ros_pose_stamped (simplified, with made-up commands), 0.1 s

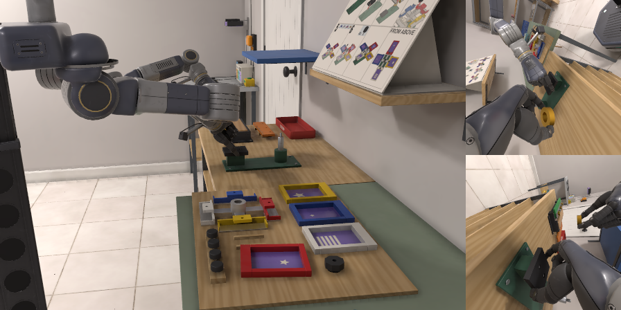R 600 118 62, 58 -22 -79, 35 93 0, 45, tips 15 6 124, 15 87 125, 6 45 63, -10 43 56, -22 42 51. L 630 275 152, 51 -17 -84, 35 94 1, 21, tips 15 -21 124, 15 -69 125, 7 -45 63, -10 -42 56, -22 -42 51. Base. Camera -101 -1189 517, 45 84 -31, 88 -48 -2
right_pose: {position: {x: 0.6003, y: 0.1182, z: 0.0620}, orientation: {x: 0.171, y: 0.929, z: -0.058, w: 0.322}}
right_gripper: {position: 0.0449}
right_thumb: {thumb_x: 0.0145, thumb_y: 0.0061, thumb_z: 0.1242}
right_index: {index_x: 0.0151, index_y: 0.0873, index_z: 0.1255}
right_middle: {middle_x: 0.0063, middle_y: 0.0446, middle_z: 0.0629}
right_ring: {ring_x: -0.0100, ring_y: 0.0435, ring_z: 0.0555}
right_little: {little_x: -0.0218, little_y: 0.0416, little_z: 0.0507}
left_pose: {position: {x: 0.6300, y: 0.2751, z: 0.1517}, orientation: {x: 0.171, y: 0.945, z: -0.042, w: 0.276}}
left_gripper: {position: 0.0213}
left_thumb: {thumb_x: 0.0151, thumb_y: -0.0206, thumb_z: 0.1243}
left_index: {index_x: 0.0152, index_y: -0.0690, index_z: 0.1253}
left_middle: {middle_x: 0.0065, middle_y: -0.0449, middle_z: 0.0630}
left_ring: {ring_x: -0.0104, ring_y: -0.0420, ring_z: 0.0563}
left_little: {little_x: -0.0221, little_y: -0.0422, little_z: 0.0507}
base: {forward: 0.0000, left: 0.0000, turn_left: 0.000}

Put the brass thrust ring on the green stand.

right_pose: {position: {x: 0.6003, y: 0.1180, z: 0.0610}, orientation: {x: 0.171, y: 0.929, z: -0.058, w: 0.322}}
right_gripper: {position: 0.0295}
right_thumb: {thumb_x: 0.0164, thumb_y: 0.0221, thumb_z: 0.1242}
right_index: {index_x: 0.0170, index_y: 0.0733, index_z: 0.1255}
right_middle: {middle_x: 0.0063, middle_y: 0.0436, middle_z: 0.0669}
right_ring: {ring_x: -0.0102, ring_y: 0.0437, ring_z: 0.0553}
right_little: {little_x: -0.0214, little_y: 0.0416, little_z: 0.0507}
left_pose: {position: {x: 0.6302, y: 0.2752, z: 0.1517}, orientation: {x: 0.171, y: 0.945, z: -0.042, w: 0.276}}
left_gripper: {position: 0.0058}
left_thumb: {thumb_x: 0.0155, thumb_y: -0.0359, thumb_z: 0.1211}
left_index: {index_x: 0.0173, index_y: -0.0528, index_z: 0.1212}
left_middle: {middle_x: 0.0065, middle_y: -0.0449, middle_z: 0.0629}
left_ring: {ring_x: -0.0101, ring_y: -0.0418, ring_z: 0.0566}
left_little: {little_x: -0.0217, little_y: -0.0422, little_z: 0.0506}
